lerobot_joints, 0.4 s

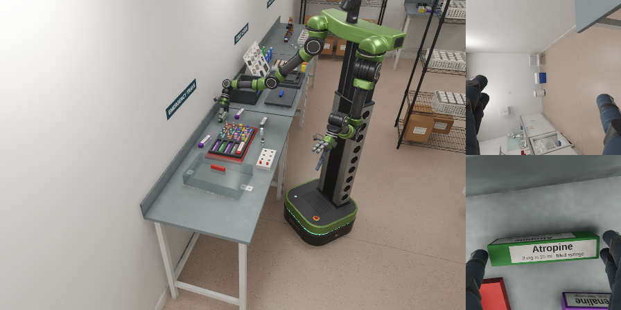R joints 46 36 46 41 -79 81, 554 -615 31, 7 -7 -99, -73 -68 0, 126, tips 0 -77 144, 12 77 145, -12 77 145. L joints 25 0 135 -1 -104 -2, 528 429 318, 86 40 -33, -31 -11 -94, 126, tips 0 75 145, 12 -74 147, -12 -74 147. Torso joints 736. Base. Camera 1481 1421 1364, -35 -71 -61, -89 45 -2
{"right_j1.pos": 46.5, "right_j2.pos": 36.4, "right_j3.pos": 45.7, "right_j4.pos": 40.9, "right_j5.pos": -79.1, "right_j6.pos": 81.3, "right_grip.pos": 100, "right_thumb_x.pos": 0.0, "right_thumb_y.pos": -77.1, "right_thumb_z.pos": 144.4, "right_index_x.pos": 11.5, "right_index_y.pos": 77.3, "right_index_z.pos": 144.7, "right_middle_x.pos": -11.5, "right_middle_y.pos": 76.6, "right_middle_z.pos": 145.4, "left_j1.pos": 25.0, "left_j2.pos": -0.4, "left_j3.pos": 135.3, "left_j4.pos": -1.0, "left_j5.pos": -103.8, "left_j6.pos": -1.6, "left_grip.pos": 100, "left_thumb_x.pos": 0.0, "left_thumb_y.pos": 75.2, "left_thumb_z.pos": 145.4, "left_index_x.pos": 11.5, "left_index_y.pos": -74.1, "left_index_z.pos": 146.5, "left_middle_x.pos": -11.5, "left_middle_y.pos": -74.1, "left_middle_z.pos": 146.5, "t1.pos": 736.4, "forward.pos": 0.0, "left.pos": 0.0, "turn_left.pos": 0.0}

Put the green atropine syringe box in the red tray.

{"right_j1.pos": 46.5, "right_j2.pos": 36.5, "right_j3.pos": 45.5, "right_j4.pos": 40.9, "right_j5.pos": -79.1, "right_j6.pos": 81.2, "right_grip.pos": 98, "right_thumb_x.pos": 0.0, "right_thumb_y.pos": -70.6, "right_thumb_z.pos": 145.1, "right_index_x.pos": 11.5, "right_index_y.pos": 69.2, "right_index_z.pos": 146.1, "right_middle_x.pos": -11.5, "right_middle_y.pos": 70.6, "right_middle_z.pos": 146.4, "left_j1.pos": 25.0, "left_j2.pos": -0.4, "left_j3.pos": 135.3, "left_j4.pos": -1.0, "left_j5.pos": -103.8, "left_j6.pos": -1.6, "left_grip.pos": 100, "left_thumb_x.pos": 0.0, "left_thumb_y.pos": 75.2, "left_thumb_z.pos": 145.4, "left_index_x.pos": 11.5, "left_index_y.pos": -74.1, "left_index_z.pos": 146.5, "left_middle_x.pos": -11.5, "left_middle_y.pos": -74.1, "left_middle_z.pos": 146.5, "t1.pos": 736.4, "forward.pos": -0.1, "left.pos": 0.2, "turn_left.pos": 0.0}
